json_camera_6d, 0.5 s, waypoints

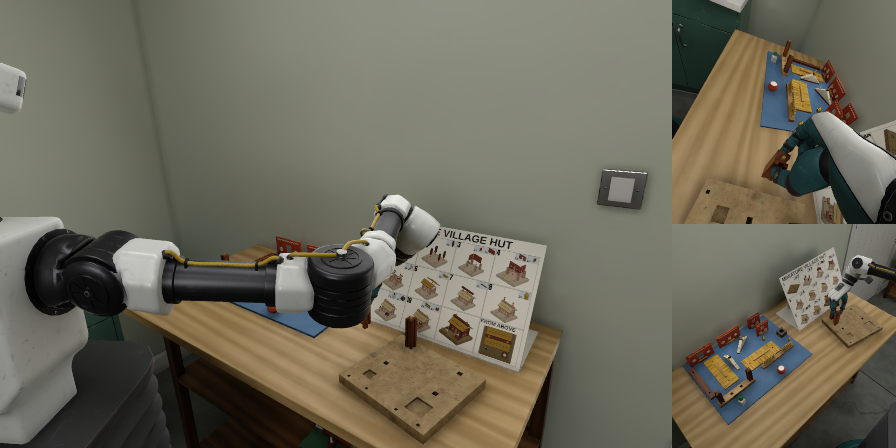R 69 170 985, -17 96 20, -54 -26 80, 6, tips 15 32 124, 15 62 125, 7 45 64, -10 42 57, -22 42 52. Base. Camera 665, -5 -94 -33
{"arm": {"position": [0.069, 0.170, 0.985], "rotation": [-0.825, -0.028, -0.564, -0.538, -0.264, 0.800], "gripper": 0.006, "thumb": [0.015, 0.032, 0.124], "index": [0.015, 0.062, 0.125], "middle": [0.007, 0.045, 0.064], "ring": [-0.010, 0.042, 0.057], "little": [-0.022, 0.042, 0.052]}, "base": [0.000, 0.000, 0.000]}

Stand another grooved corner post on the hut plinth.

{"arm": {"position": [0.115, 0.230, 0.956], "rotation": [-0.738, 0.002, -0.675, -0.657, -0.229, 0.718], "gripper": 0.000, "thumb": [0.016, 0.039, 0.122], "index": [0.016, 0.055, 0.123], "middle": [0.006, 0.045, 0.064], "ring": [-0.011, 0.042, 0.057], "little": [-0.022, 0.042, 0.052]}, "base": [0.000, 0.000, 0.000]}
